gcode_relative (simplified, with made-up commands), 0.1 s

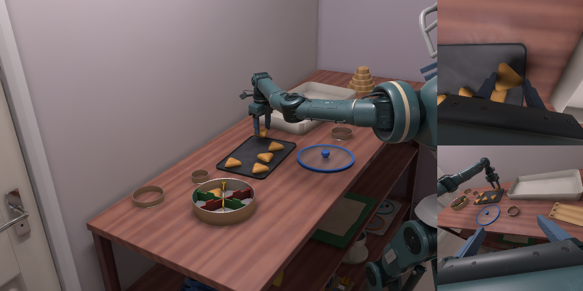R 445 -132 269, 32 83 -45, 91 -40 -9, 110. L 574 480 68, 0 1 -100, 57 -82 -1, 55. Base. Camera -1124 879 864, 89 -11 -44, -16 -98 -7

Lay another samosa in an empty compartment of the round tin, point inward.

T2 G91 G1 X-16.0 Y12.7 Z5.5 A0.1 B0.1 C-1.8 S53.6
